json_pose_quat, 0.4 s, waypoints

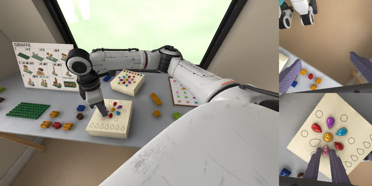R 441 -64 77, 0 0 -100, -98 21 0, 23. L 344 290 299, 0 0 -100, 0 100 0, 128. Base. Head -37 46. Camera 134 -49 467, 55 -42 -72, -61 -80 0
{"right": {"position": [0.441, -0.064, 0.077], "rotation": [0.001, -0.627, 0.779, 0.001], "gripper": 0.023}, "left": {"position": [0.344, 0.290, 0.299], "rotation": [0.000, 0.000, -1.000, 0.000], "gripper": 0.128}, "base": [0.000, 0.000, 0.000], "head": [-0.650, 0.801]}

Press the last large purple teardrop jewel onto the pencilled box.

{"right": {"position": [0.439, -0.100, 0.107], "rotation": [0.002, -0.623, 0.782, 0.000]}, "left": {"position": [0.345, 0.289, 0.298]}, "head": [-0.649, 0.801]}
